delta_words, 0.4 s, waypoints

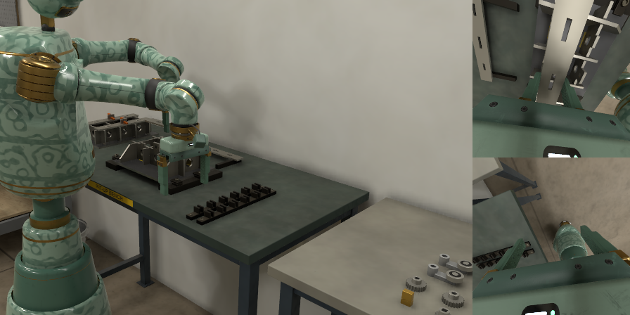R -111 461 1156, 0 100 0, -74 0 -67, 110. L -217 493 1776, 1 100 1, -67 1 -74, 40. Base. Camera 650, 1 32 95, 100 -3 0

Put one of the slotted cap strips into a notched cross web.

R right 0 L left 49 down 10 near 53 tipaway 0 close 39
